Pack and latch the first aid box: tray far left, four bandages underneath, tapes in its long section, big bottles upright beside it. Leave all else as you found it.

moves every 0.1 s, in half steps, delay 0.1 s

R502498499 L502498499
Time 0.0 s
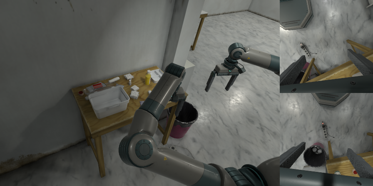C542 R634665453500600500402500482128e713613425 L545666394500600500402500482128e511624321

B501501501
B505505502
B510511505
B514518507
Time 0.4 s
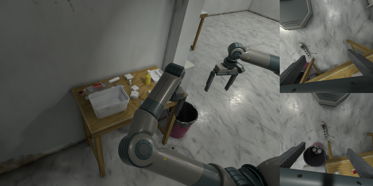C542 R632665453500600500402500482128e712613425 L544666394500600500402500482128e510624321

B519523510
B524528512
B528533515
B531538516
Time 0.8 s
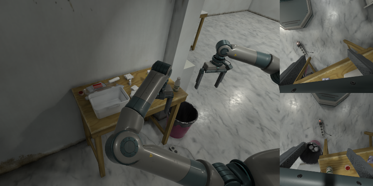C542 R616665459500600500402500479128e698613432 L529666397500600500402500479128e499624322

B534542518
B537546520
B540550521
B543553522
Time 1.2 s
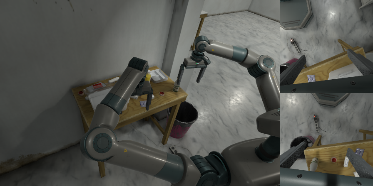C542 R587665467500600500404500473128e672613444 L504666400500600500404500473128e479624324

B545555523
B546556525
B547557525
B547558525
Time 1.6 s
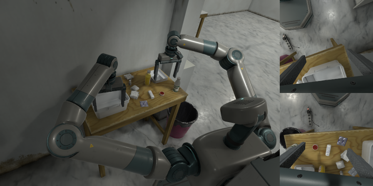C542 R550665475500600500406500467128e637613458 L471667403500600500406500467128e452624325

B547558525
B547558525
B546556524
B544554523
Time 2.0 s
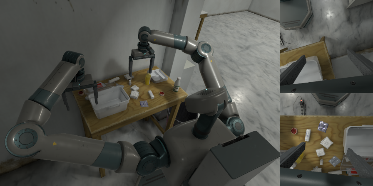C542 R510665480500600500408500460128e599613470 L437666403500600500408500460128e424624324

B542552522
B540549521
B538546520
B534542519
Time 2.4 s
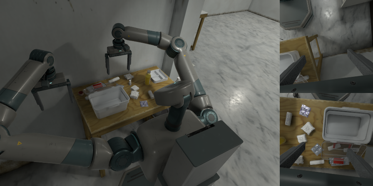C542 R475665483500600500411500454128e563612478 L407667401500600500411500454128e399624321

B531537516
B527532514
B523527512
B518522510
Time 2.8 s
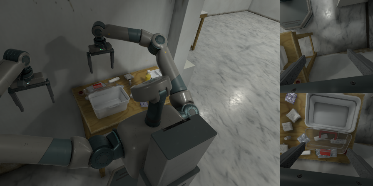C542 R450665483500600500413500450128e537612483 L386667398500600500413500450128e380624318

B513516507
B509511505
hold
hold
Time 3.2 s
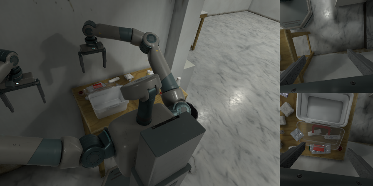C542 R440665483500600500414500449128e525612485 L377666397500600500414500449128e371624316

hold
hold
hold
R508510510500512502460
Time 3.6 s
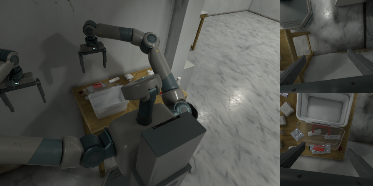C542 R440665483500600500414500449128e524613485 L378666397500600500414500449128e371624316

R521520523499524506460
R532532538498536510460
R535538543497540512460
R537542545497544512466
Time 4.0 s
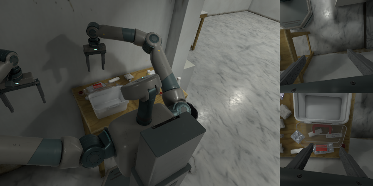C542 R443669487497600499408497461064e528614488 L377666397500600500414500449128e371624316

R534542547497544512500
R536542547497544512500
R536542549497544512500e557516528
R538544548497546512500
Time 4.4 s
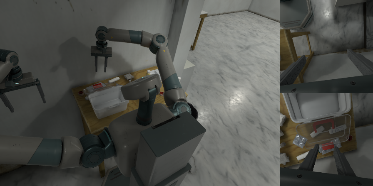C542 R448676495490599500401490486046e539617494 L377666397500600500414500449128e371624316

R536542549500546510500
R536542549502546511500
R536542549502544511500
R538542550503544513500
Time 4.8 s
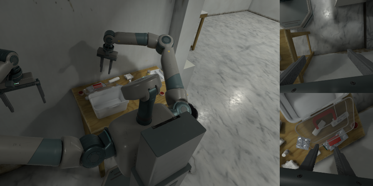C542 R454684504484599503402484513046e549619498 L377666397500600500414500449128e371624316

R540542550504546511500
R537542552504546511500
R537542552504546511500e541508508
R537542552506544512500e539508507
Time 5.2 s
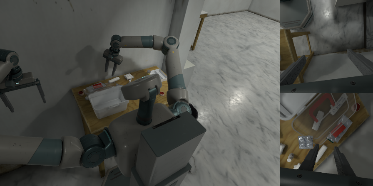C542 R460692512479597510410477538046e558622500 L377666397500600500414500449128e371624316

R539540552506544510500
R539540552506544510500
R537540552506544510500
R535538545506540508500
